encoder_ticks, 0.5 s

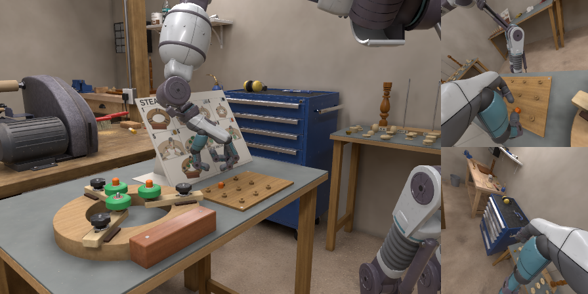R joints 113 21 -60 113 67 -115 78, 599 53 573, 0 0 -100, 100 0 0, 119, tips 21 -14 152, 30 130 154, 6 130 155. L joints -31 126 -63 110 39 53 -28, 71 632 64, 0 1 -100, -1 100 1, 14, tips 24 -34 133, 26 -82 135, 9 -54 93. Torso joints 516. Base. Camera -887 663 373, 97 -5 -24, -5 -100 0
3332,2292,1364,3332,2808,737,2937,119,21,-14,152,30,130,154,6,130,155,1693,3479,1334,3298,2493,2656,1727,14,24,-34,133,26,-82,135,9,-54,93,516,0,0,2048

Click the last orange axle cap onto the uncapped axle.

3331,2293,1364,3332,2808,737,2937,119,21,-14,152,30,130,154,6,130,155,1686,3464,1374,3313,2495,2616,1735,14,24,-34,133,26,-82,135,9,-54,92,516,0,0,2048
